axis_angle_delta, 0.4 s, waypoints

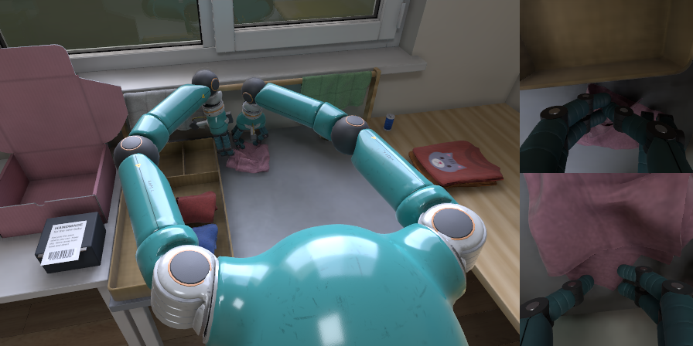R 725 26 22, 29 4 -95, 3 100 5, 26, tips 0 -23 145, 12 20 145, -12 21 146. L 660 101 49, -1 -20 -98, 99 -17 2, 0, tips 0 4 143, 12 -3 144, -12 -7 146. Base. Camera -224 179 721, 74 -15 -65, -20 -98 0

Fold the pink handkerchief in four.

right position: 0.0 0.1 -0.1; rotation: -0.53 0.01 0.85 0.9; gripper: 4.0; thumb: 0.0 -0.7 0.1; index: 0.0 0.8 0.1; middle: 0.0 0.8 0.1
left position: 0.0 0.0 0.0; gripper: 0.0; thumb: 0.0 -0.7 -0.3; index: 0.0 0.5 -0.2; middle: 0.0 0.8 -0.3
